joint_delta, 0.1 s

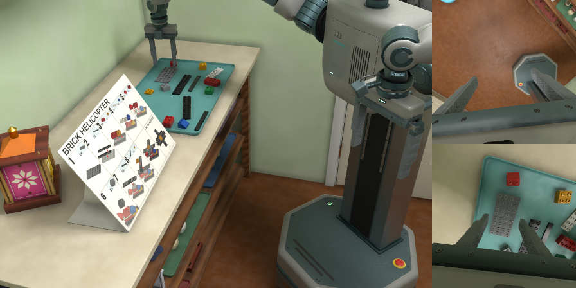R joints 132 46 135 76 17 44 58, 386 -802 867, 0 1 -100, -76 65 1, 74. L joints -6 127 20 132 125 -74 46, 380 356 1106, 0 0 -100, 0 -100 0, 128. Torso joints 663. Base. Camera 1078 884 1757, -38 -71 -60, -86 51 -5

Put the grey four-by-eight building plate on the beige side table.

R493504505499502493497500 B500500500
